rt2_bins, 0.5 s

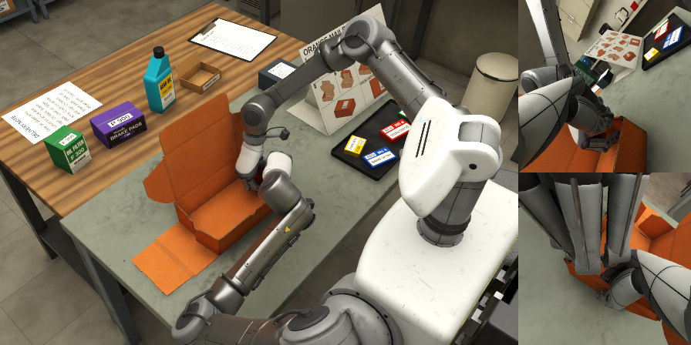R 593 -205 37, -11 -38 -92, -1 92 -39, 6, tips 17 42 132, 26 63 134, 8 64 134, -11 47 60. L 532 -191 109, 40 -19 -90, -45 81 -37, 0, tips 17 -42 134, 25 -52 135, 6 -54 134, -11 -55 131. Base. Camera -33 510 1087, 46 -51 -73, -75 -66 -1

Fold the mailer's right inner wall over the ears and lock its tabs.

0 128 128 126 128 128 128 255 127 128 128 128 128 128 128 127 127 128 128 128 130 126 118 128 128 128 255 127 129 128 128 128 128 128 129 127 128 130 128 128 128 128
